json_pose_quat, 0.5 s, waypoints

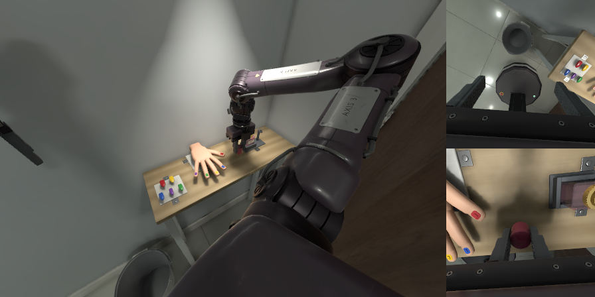R 311 -522 873, 0 0 -100, -42 -91 0, 29. L 512 19 1107, 0 0 -100, 0 -100 0, 110. Base. Head -57 41. Camera 100 -74 1311, 41 -62 -67, -83 -55 0
{"right": {"position": [0.311, -0.522, 0.873], "rotation": [0.002, 0.976, -0.216, 0.000], "gripper": 0.029}, "left": {"position": [0.512, 0.019, 1.107], "rotation": [0.001, -1.000, 0.000, 0.001], "gripper": 0.110}, "base": [0.000, 0.000, 0.000], "head": [-0.988, 0.724]}

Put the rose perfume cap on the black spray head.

{"right": {"position": [0.313, -0.582, 0.949], "rotation": [0.002, 0.976, -0.216, -0.002], "gripper": 0.000}, "left": {"rotation": [0.001, -1.000, 0.000, 0.000]}, "head": [-0.985, 0.723]}
